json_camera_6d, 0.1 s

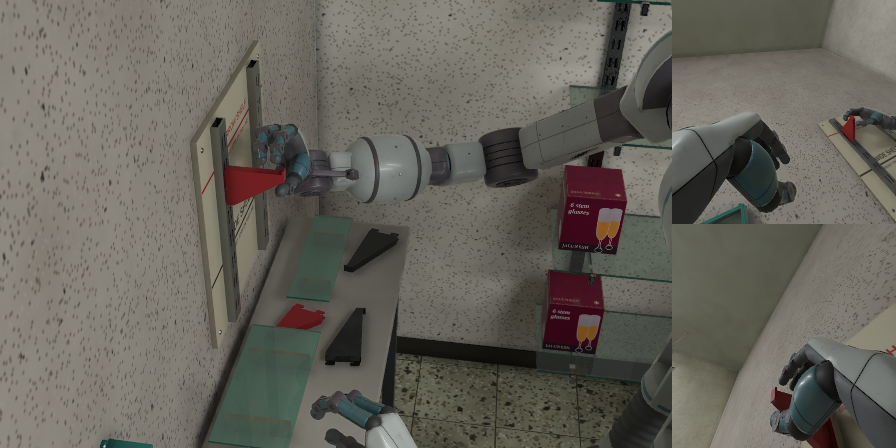R -103 -90 1575, -18 51 -84, -25 -85 -46, 44, tips 21 25 153, 30 88 155, 5 90 154. L -4 281 1282, -75 -14 65, 19 89 41, 31, tips 22 -32 153, 30 -83 155, 6 -84 154. Base. Camera 1256, 0 -83 -56
{"right": {"position": [-0.103, -0.090, 1.575], "rotation": [0.950, -0.127, -0.284, -0.252, -0.851, -0.461], "gripper": 0.044, "thumb": [0.021, 0.025, 0.153], "index": [0.030, 0.088, 0.155], "middle": [0.005, 0.090, 0.154]}, "left": {"position": [-0.004, 0.281, 1.282], "rotation": [0.633, -0.432, 0.642, 0.190, 0.891, 0.412], "gripper": 0.031, "thumb": [0.022, -0.032, 0.153], "index": [0.030, -0.083, 0.155], "middle": [0.006, -0.084, 0.154]}, "base": [0.000, 0.000, 0.000]}

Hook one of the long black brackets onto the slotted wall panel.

{"right": {"position": [-0.104, -0.089, 1.574], "rotation": [0.950, -0.128, -0.284, -0.252, -0.851, -0.461], "gripper": 0.043, "thumb": [0.022, 0.027, 0.153], "index": [0.030, 0.089, 0.155], "middle": [0.005, 0.091, 0.154]}, "left": {"position": [-0.004, 0.281, 1.282], "rotation": [0.633, -0.432, 0.642, 0.190, 0.891, 0.412], "gripper": 0.031, "thumb": [0.022, -0.032, 0.153], "index": [0.030, -0.083, 0.154], "middle": [0.006, -0.084, 0.154]}, "base": [0.000, 0.000, 0.000]}
